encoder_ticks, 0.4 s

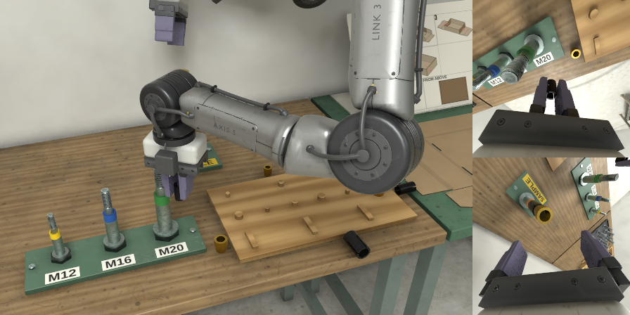R joints 31 10 -41 91 49 -94 31, 481 -1 301, -8 41 -91, -25 87 41, 94. L joints -15 21 -4 111 19 -93 107, 299 314 158, 0 0 -100, -99 -10 0, 17. Torso joints 652. Base. Camera -68 915 672, 33 -77 -55, -92 -39 -1
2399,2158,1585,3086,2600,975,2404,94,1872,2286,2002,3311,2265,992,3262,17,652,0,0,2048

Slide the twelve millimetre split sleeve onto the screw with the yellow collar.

2399,2158,1585,3086,2601,975,2404,94,2023,2328,2014,3159,2326,982,3184,11,652,0,0,2048
